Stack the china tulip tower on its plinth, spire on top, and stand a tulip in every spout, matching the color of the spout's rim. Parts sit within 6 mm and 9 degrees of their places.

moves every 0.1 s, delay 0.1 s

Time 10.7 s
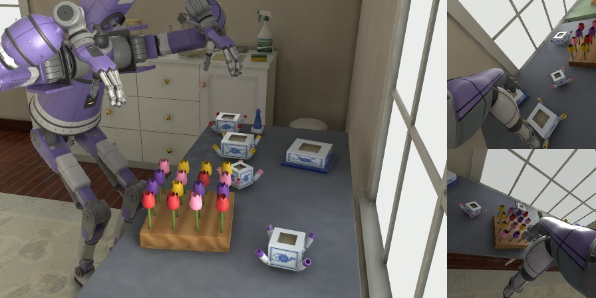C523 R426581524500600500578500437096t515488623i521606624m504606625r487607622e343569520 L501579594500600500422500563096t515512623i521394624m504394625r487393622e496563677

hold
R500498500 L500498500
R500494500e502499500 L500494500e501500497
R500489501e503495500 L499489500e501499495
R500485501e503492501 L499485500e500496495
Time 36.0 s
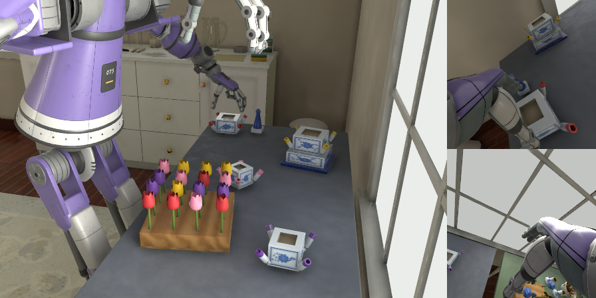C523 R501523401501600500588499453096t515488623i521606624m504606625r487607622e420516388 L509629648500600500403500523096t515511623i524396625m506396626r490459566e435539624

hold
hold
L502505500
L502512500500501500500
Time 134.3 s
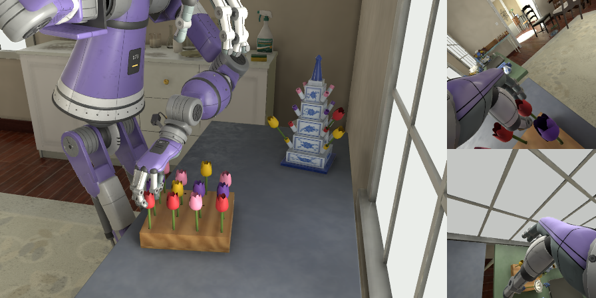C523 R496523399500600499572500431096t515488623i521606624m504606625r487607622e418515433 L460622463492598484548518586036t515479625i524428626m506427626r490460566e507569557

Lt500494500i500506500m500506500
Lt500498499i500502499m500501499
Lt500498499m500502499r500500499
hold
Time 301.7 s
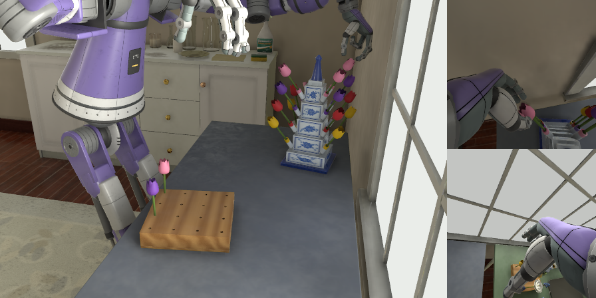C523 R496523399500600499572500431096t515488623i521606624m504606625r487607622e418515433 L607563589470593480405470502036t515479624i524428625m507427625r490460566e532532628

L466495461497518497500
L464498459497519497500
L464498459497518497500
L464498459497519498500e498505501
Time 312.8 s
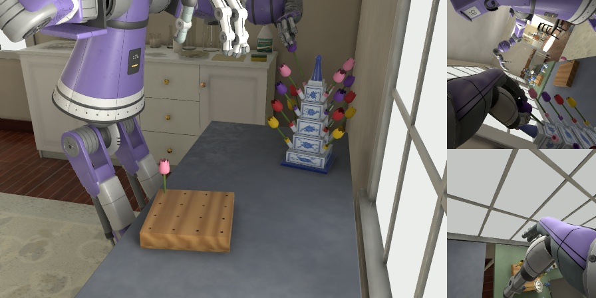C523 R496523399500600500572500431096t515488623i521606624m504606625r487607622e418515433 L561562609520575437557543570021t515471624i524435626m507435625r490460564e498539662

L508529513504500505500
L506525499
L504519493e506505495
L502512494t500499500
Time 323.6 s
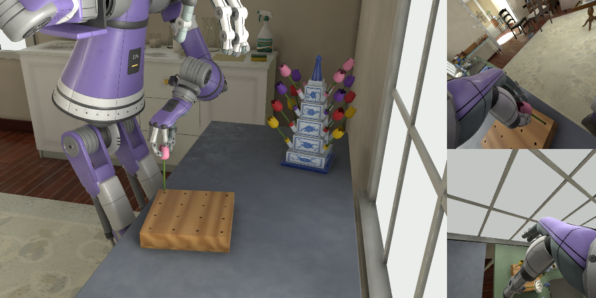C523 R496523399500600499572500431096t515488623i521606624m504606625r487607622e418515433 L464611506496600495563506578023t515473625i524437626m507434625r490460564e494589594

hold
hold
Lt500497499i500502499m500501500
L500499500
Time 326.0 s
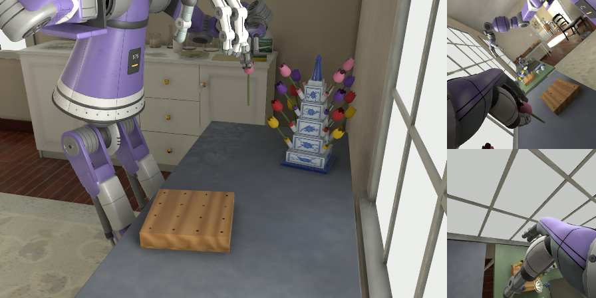C523 R496523399500600500572500431096t515488623i521606624m504606625r487607622e418515433 L524568571501589455530542586021t515473625i524437626m507435625r490460564e484556660

L529481546496492500500
L528481545496493499500
L529480546497493499500e501496502
L528480545497493500500e505493503
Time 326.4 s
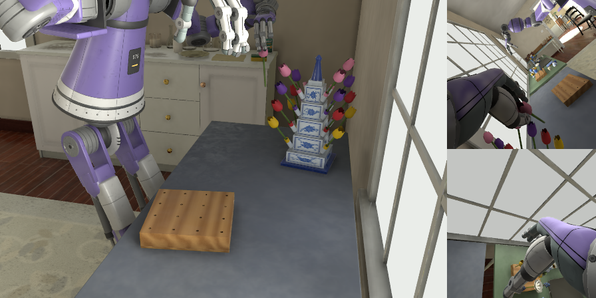C523 R496523399500600500572500431096t515488623i521606624m504606625r487607622e418515433 L536559589508586450521547586021t515472625i524437626m507435625r490460564e480558660

L528481545496493500500e507492503
L529482544496493500500e510490503
L531484545496492500500e513487503
L533489542496492500500
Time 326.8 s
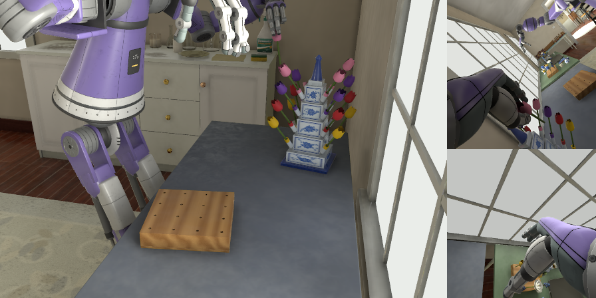C523 R496523399500600500572500431096t515488623i521606624m504606625r487607622e418515433 L549550608514583446513552584021t515472625i524437626m507435625r490460564e483554662

L534507528497493500500
L533525511498494500500
L523532497499496500500
L513528490
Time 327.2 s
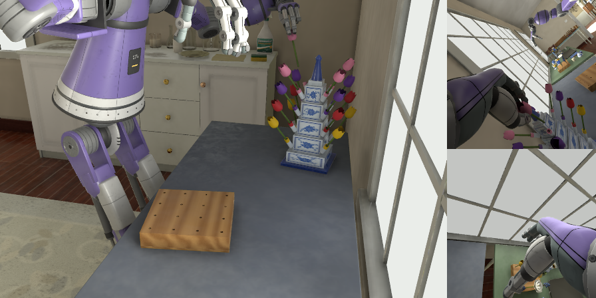C523 R496523399500600499572500431096t515488623i521606624m504606625r487607622e418515433 L563554616519580444506556582021t515472625i524437626m507435625r490460564e489550661

L506521489500499500500
L503514491
L501508495
hold
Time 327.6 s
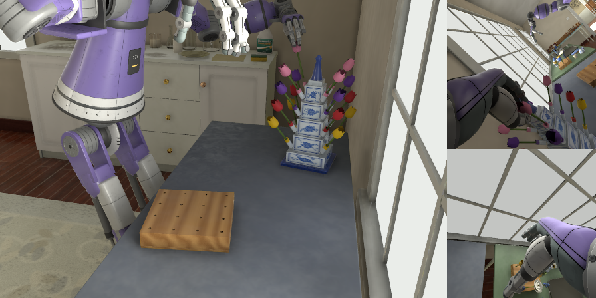C523 R496523399500600499572500431096t515488623i521606624m504606625r487607622e418515433 L565562612519580443505557582021t515472625i524437626m507435625r490460564e490553659

hold
hold
L501501500
L502502499
L503503498
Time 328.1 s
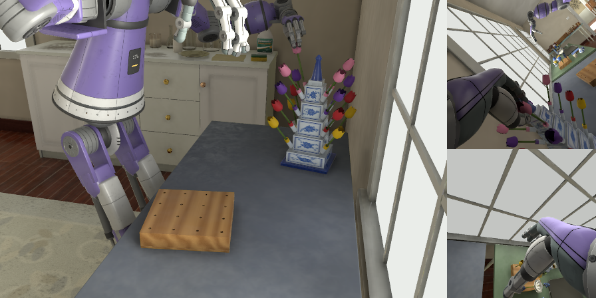C523 R496523399500600499572500431096t515488623i521606624m504606625r487607622e418515433 L566563612520580444505557582021t515472625i524437626m507435625r490460564e490554659

L503504497
L502504498
L501503498e499498501
L501503498
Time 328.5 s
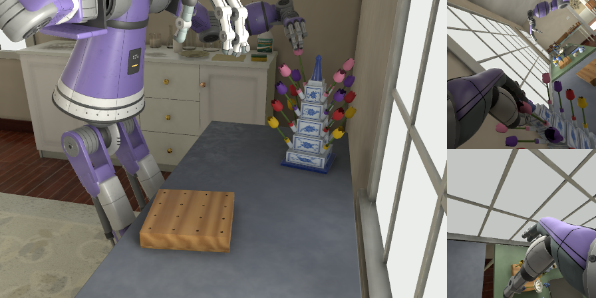C523 R496523399500600499572500431096t515488623i521606624m504606625r487607622e418515433 L567564611520580444505557582021t515472625i524437626m507435625r490460564e491554659

L501503498
L501503498
L501503498
L501504498
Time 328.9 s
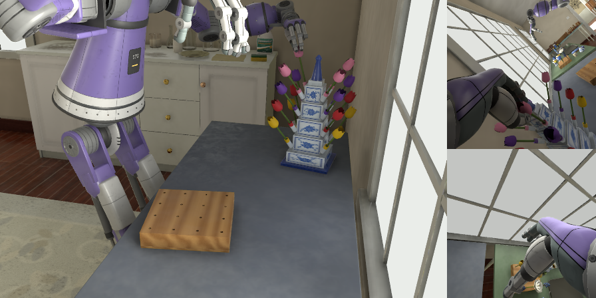C523 R496523399500600500572500431096t515488623i521606624m504606625r487607622e418515433 L567565610519580444505557582021t515472625i524437626m507435625r490460564e491553659

L501505497
L501505497
L501504497
L501504497
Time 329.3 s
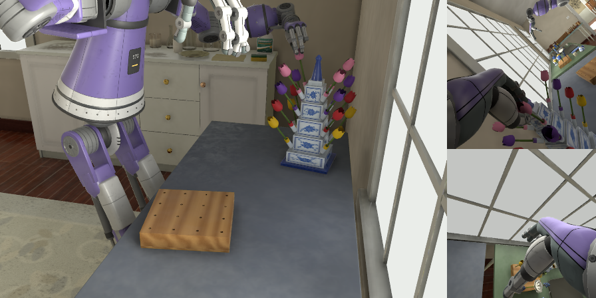C523 R496523399500600499572500431096t515488623i521606624m504606625r487607622e418515433 L567567609519580444505557582021t515472625i524437626m507435625r490460564e491554658

L501505497
L501505497
L501504497
L501504497
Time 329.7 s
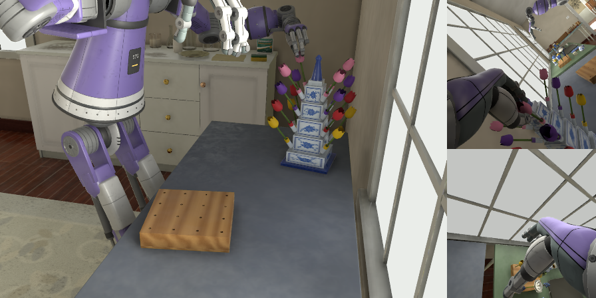C523 R496523399500600499572500431096t515488623i521606624m504606625r487607622e418515433 L568569608519580443505557582021t515472625i524437626m507435625r490460564e492555658

L501504497
L501503498
hold
L500501500
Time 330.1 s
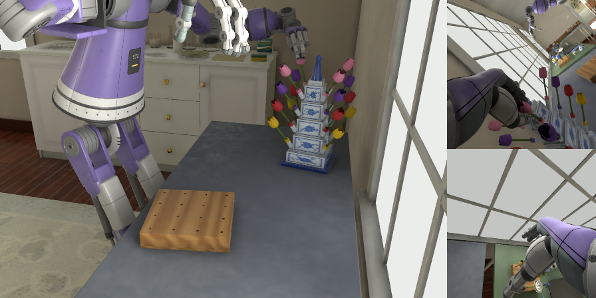C523 R496523399500600499572500431096t515488623i521606624m504606625r487607622e418515433 L568571607519580444505557582021t515472625i524437626m507435625r490460564e492555657

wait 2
Lt500499500i500501500
Lt499500500i500501500
Lt500501500i500499500m500499500
Lt500502500i500498500m500498500
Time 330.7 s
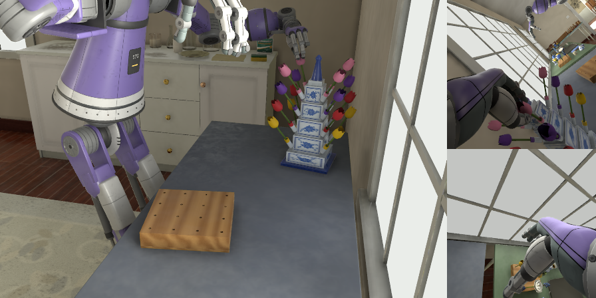C523 R496523399500600499572500431096t515488623i521606624m504606625r487607622e418515433 L568571607520580444505557582022t514473625i524437626m507435625r490460564e492556657

Lt500503500i500497500m500497500
Lt500503500i500496500m500496500
Lt500507500i500489500m500491501r500500501
Li500491500m500494501
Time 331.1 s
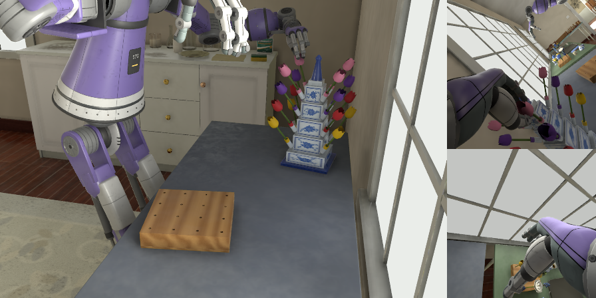C523 R496523399500600499572500431096t515488623i521606624m504606625r487607622e418515433 L568571607520580444505557582029t514476625i524433626m507431625r490460564e492556657

Lm500496500
Lt501501500r500500501
hold
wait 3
L499497502
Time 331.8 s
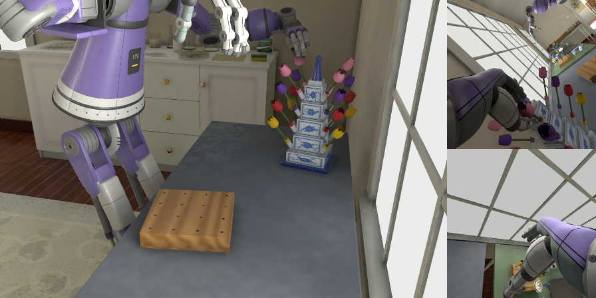C523 R496523399500600499572500431096t515488623i521606624m504606625r487607622e418515433 L568571607520580444505557582040t515481625i524426626m507426625r490460566e492556657

L498491506
L494482511
L488473516
L477472511
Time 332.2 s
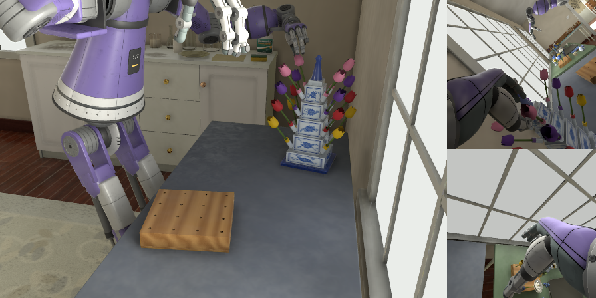C523 R496523399500600500572500431096t515488623i521606624m504606625r487607622e418515433 L567567609520580444505557582040t515481625i524426626m507426625r490460566e491555658

L463479499e471508506
L454487489e463515503
L451492484e461518499
L451494482t500504499i500496499m499495500e461519496
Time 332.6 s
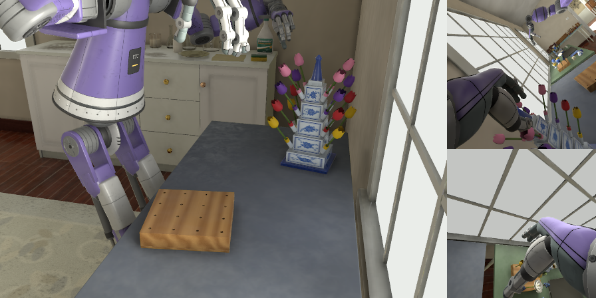C523 R496523399500600500572500431096t515488623i521606624m504606625r487607622e418515433 L553558610520580444505556582040t515481625i524425626m507426625r490460566e480557661

L450495481t500508499i500492499m499492500e461516495
L453495482t500507500m500493500
L457495483
L465496486
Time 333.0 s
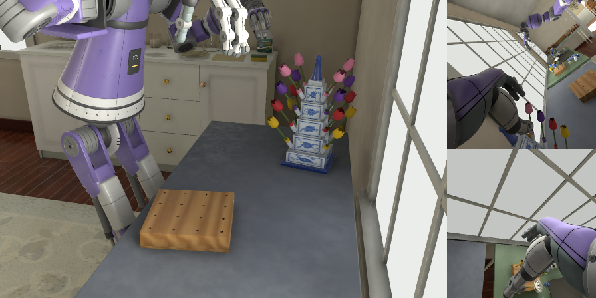C523 R496523399500600500572500431096t515488623i521606624m504606625r487607622e418515433 L533555603520581444505556583053t515487624i524419625m506419625r490460566e464564659

L475498490
L486499494
L494499497
hold
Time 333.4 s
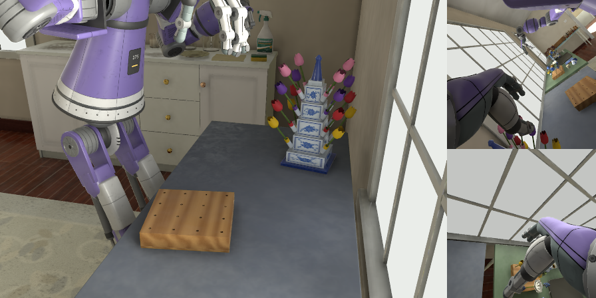C523 R496523399500600500572500431096t515488623i521606624m504606625r487607622e418515433 L521554599520580444505556582056t515488625i524418625m507418625r490460566e455567656

hold
hold
hold
hold
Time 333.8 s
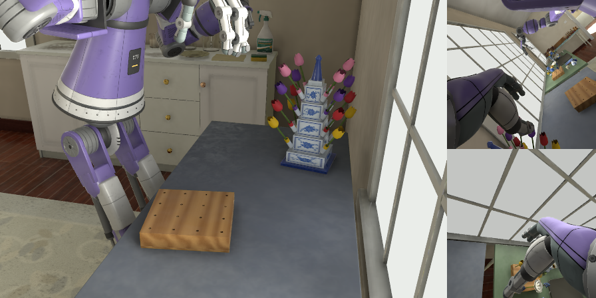C523 R496523399500600499572500431096t515488623i521606624m504606625r487607622e418515433 L521554598520580444505557582056t515488625i524418625m507418625r490460566e455567656

hold
hold
hold
hold
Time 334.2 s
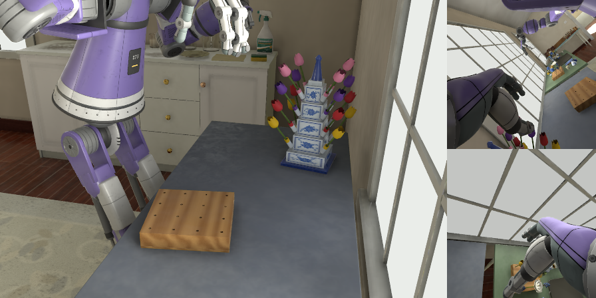C523 R496523399500600499572500431096t515488623i521606624m504606625r487607622e418515433 L521554598520580444505557582056t515488625i524418625m507418625r490460566e455567656

done
